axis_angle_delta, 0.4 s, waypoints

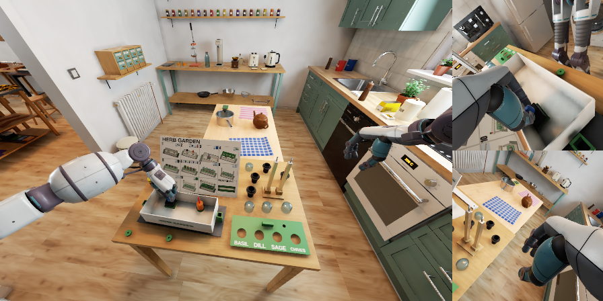R 597 -404 344, 0 0 -100, 98 18 0, 35, tips 21 30 153, 34 85 155, 9 86 154. L 529 331 73, 0 0 -100, 31 95 0, 3, tips 22 -42 153, 24 -75 155, 9 -55 79. Base. Camera 161 10 714, 75 9 -65, 12 -99 0

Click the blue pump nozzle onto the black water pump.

right position: 0.0 0.0 0.0; gripper: 3.5; thumb: 0.0 0.0 0.0; index: 0.0 0.0 0.0
left position: 0.0 0.1 -0.3; gripper: 0.5; thumb: 0.0 0.2 0.0; index: 0.0 -0.1 0.0; middle: 0.0 0.0 0.0
base: 0.0 0.0 0.0
